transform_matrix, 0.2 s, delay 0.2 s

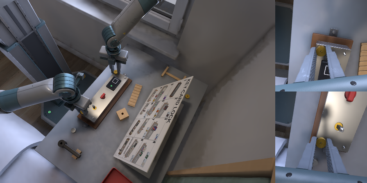R 361 -136 68, 0 0 -100, 99 11 0, 23. L 361 142 69, 0 0 -100, 95 32 0, 23. Base. Camera 704 -260 852, -20 41 -89, 85 52 5
right matrix: -0.110 0.994 -0.002 0.361 0.994 0.110 0.001 -0.136 0.001 -0.002 -1.000 0.068; gripper: 0.023
left matrix: -0.318 0.948 -0.005 0.361 0.948 0.318 0.003 0.142 0.004 -0.004 -1.000 0.069; gripper: 0.023
base: 0.000 0.000 0.000

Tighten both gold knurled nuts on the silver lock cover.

right matrix: -0.306 0.952 -0.003 0.361 0.952 0.306 0.000 -0.135 0.001 -0.003 -1.000 0.069; gripper: 0.038
left matrix: -0.315 0.949 -0.004 0.361 0.949 0.315 0.005 0.142 0.006 -0.003 -1.000 0.074; gripper: 0.037
